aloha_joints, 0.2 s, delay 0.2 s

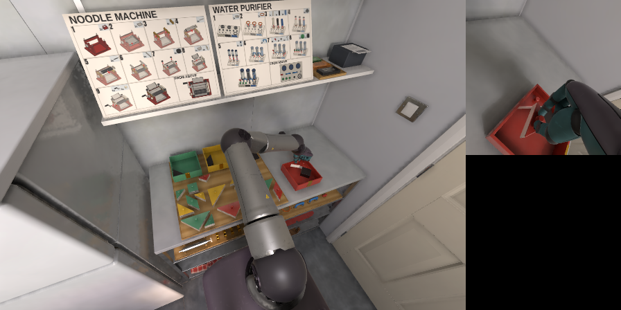R joints 4 78 -60 80 73 27 -1, 512 -437 933, 0 1 -100, 22 -98 -1, 1, tips 15 36 124, 16 59 125, 7 44 69, -10 41 61, -22 40 55. Torso joints 812. Base. Camera 18 126 1697, 63 -23 -74, -34 -94 0
[0.075, 1.369, -1.054, 1.405, 1.266, 0.474, -0.010, 0.01, 0.015, 0.036, 0.124, 0.016, 0.059, 0.125, 0.007, 0.044, 0.069, -0.010, 0.041, 0.061, -0.022, 0.040, 0.055, 0.812, 0.000, 0.000, 0.000]

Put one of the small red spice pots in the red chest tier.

[0.064, 1.492, -1.194, 1.325, 1.153, 0.609, 0.380, 0.00, 0.017, 0.040, 0.123, 0.016, 0.055, 0.124, 0.007, 0.044, 0.069, -0.010, 0.041, 0.061, -0.021, 0.040, 0.054, 0.813, 0.000, 0.000, 0.000]
